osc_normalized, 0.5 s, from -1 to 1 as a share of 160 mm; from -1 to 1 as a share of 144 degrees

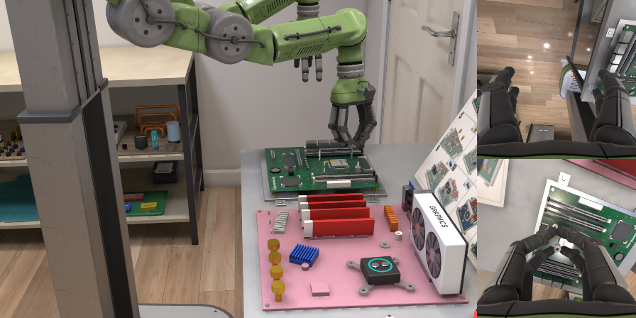R 529 30 85, 7 -16 -98, -91 -41 0, 0, tips 18 -7 146, 18 7 146, -18 13 147, -18 -10 147. L 435 356 168, 0 0 -100, 13 -99 0, 126, tips 18 74 147, 18 -74 147, -18 -74 147, -18 74 147. Base. Camera 368 -1186 588, -8 91 -41, 100 7 -4

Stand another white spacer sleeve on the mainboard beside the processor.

[0.049, 0.279, -0.102, -0.002, 0.000, -0.001, 1.00, 0.000, 0.000, 0.000, 0.000, 0.000, 0.000, 0.000, 0.000, 0.000, 0.000, 0.000, 0.000, 0.000, 0.000, 0.000, 0.000, 0.000, 0.000, -1.00, 0.000, 0.000, 0.000, 0.000, 0.000, 0.000, 0.000, 0.000, 0.000, 0.000, 0.000, 0.000, 0.000, 0.000, 0.000]
